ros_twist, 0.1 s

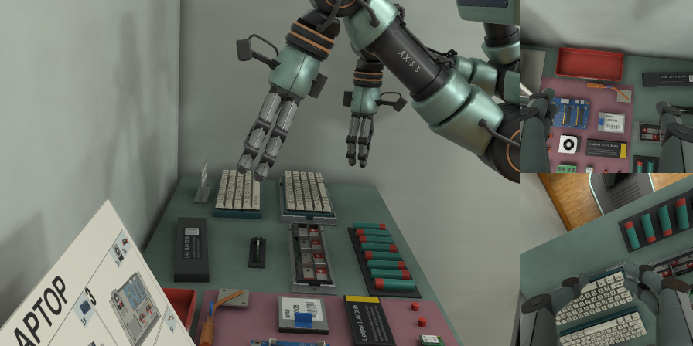R 239 -252 945, 0 0 -100, 38 92 0, 45, tips 0 -32 146, 12 31 147, -12 30 147. L 480 238 1057, 41 0 -91, 0 -100 0, 126, tips 0 75 145, 12 -74 147, -12 -74 147. Base. Camera 505 1089 1255, -4 -97 -26, -100 3 5

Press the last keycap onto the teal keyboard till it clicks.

finished: true
